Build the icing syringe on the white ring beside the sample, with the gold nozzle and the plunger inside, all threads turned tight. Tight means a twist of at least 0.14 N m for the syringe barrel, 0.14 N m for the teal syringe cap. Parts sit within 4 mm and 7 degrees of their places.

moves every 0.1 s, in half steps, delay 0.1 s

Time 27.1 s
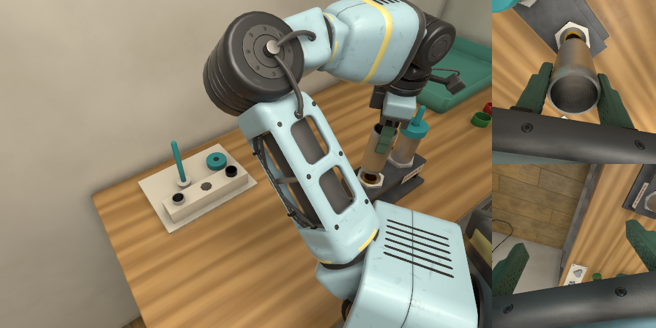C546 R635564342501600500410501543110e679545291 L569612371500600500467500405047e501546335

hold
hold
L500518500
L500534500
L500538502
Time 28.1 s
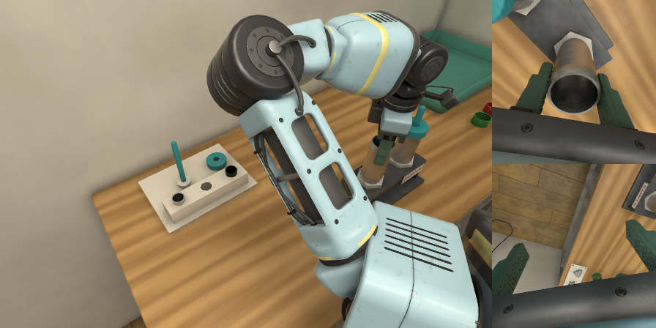C546 R635564342501600500410501543110e679545291 L568621371500600500467500405048e501549338

L500506500500546502500
L500506500500580502500
L500506500498562500500
L500506500500526500500
hold
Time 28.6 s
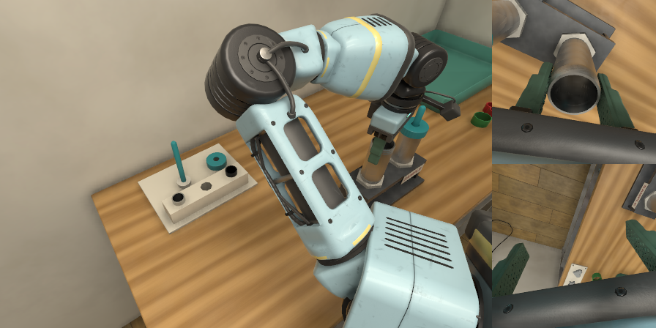C546 R634564342501600500410501543110e679545291 L569621371500600500432500426047e499552340

hold
L500506500500546502500
L500506500498592502500
L500506500498610502500
L500506500498612502500
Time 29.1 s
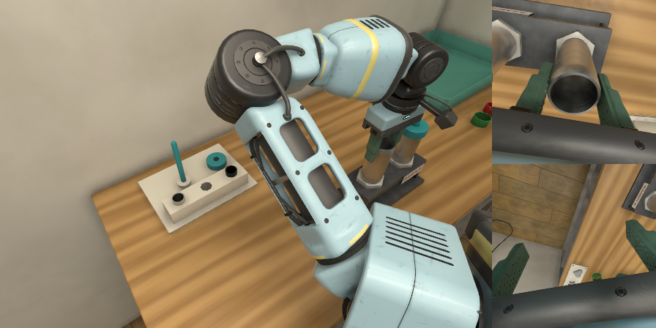C546 R635564342501600500410501543110e679545291 L569621371500600500402500480047e498556342

L498506500498614502500
L498506500498612502500e488532518
L498506500500612502500
L500506502500612502500
L500506502500612502500
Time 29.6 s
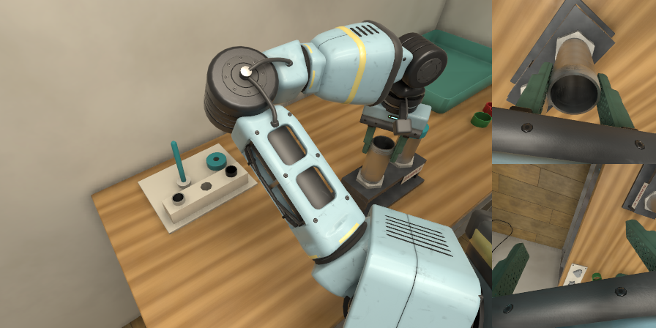C546 R635564342501600500410501543110e679545291 L569621371500600500432500573047e496562346

L500506502500610502500
L500506502500612502500
L500506502500612502500e497524514
L500506502500612502500
L500506502500610500500
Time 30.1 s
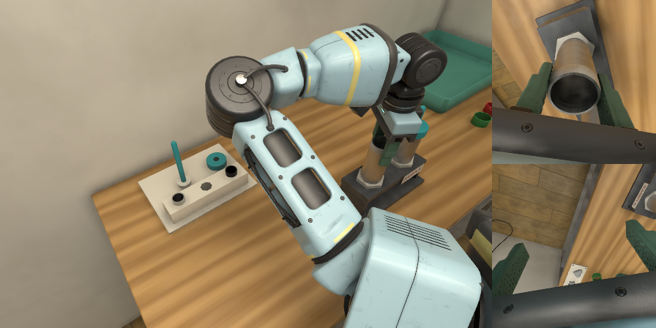C546 R635563342501600500410501543110e679545291 L569621371500600499517501598047e495567349

L500506500500610500500
L500506500502612500500
L500506500500612502500
L500506502500612502500e498520510
L500506502500612500500
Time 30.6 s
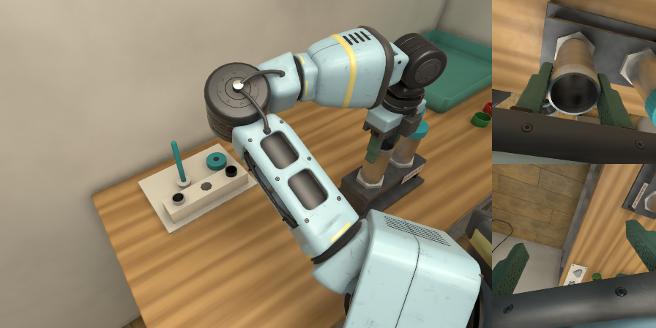C546 R635564342501600500410501543110e679545291 L569622371500600500593500537047e495571351

L500506500500612500500
L500506500500614500500
L500506500500612502500
L500506500500612502500e498518508
L500508500500604500510
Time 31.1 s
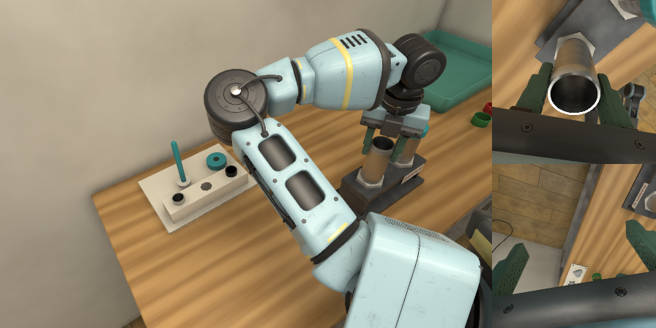C546 R635564342501600500410501543110e679545291 L569622371500600500580500440047e494574352

L500508500500568500509
L500504500500526500500
L500498500
L500498500500492500500
L500500500500452500500
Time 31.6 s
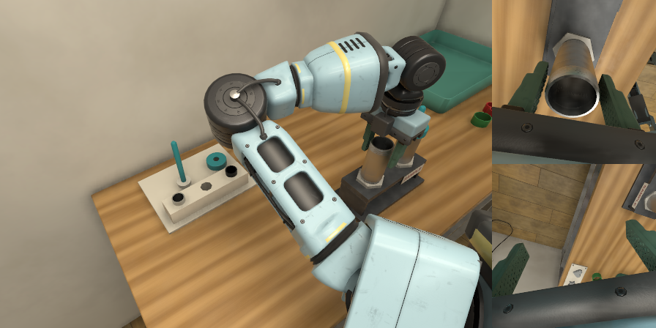C546 R635563342501600500410501543110e679545291 L569623371500600500560500420056e494575353

L500500500500412500500
L500500500500390498500
L500500500502388498500e501492496
L500500500502386500500
L500500502500388500500
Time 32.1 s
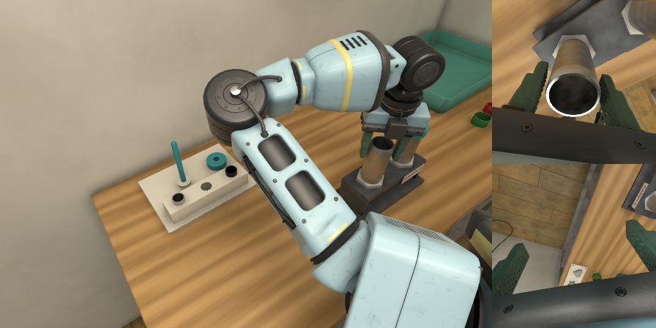C546 R635564342501600500410501543110e679545291 L569623371500600500599500513056e494572351

L500498502500388498500
L500500500502388498500e501492496
L500500498502386500500
L500500500500386500500
L500500500500386498500
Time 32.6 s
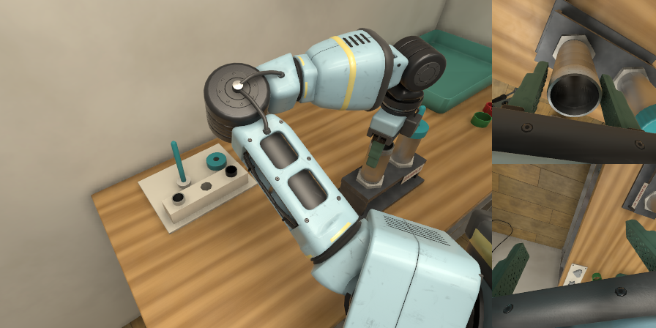C546 R635564342501600500410501543110e679545291 L569623371500600500539500592056e495569350

L500500500500388498500
L500500500502388500500e503488495
L500500500502388500500
L500500500500386498500
L500498500500386498500
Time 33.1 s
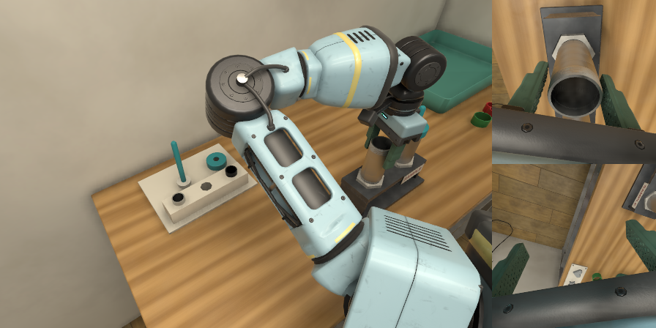C546 R635564342501600500410501543110e679545291 L569623371500600500448500586056e495565347

L500500500500388500500
L500500500500386500500e506480491
L500500500502386498500
L500500500502388498500
L500500498502386498500
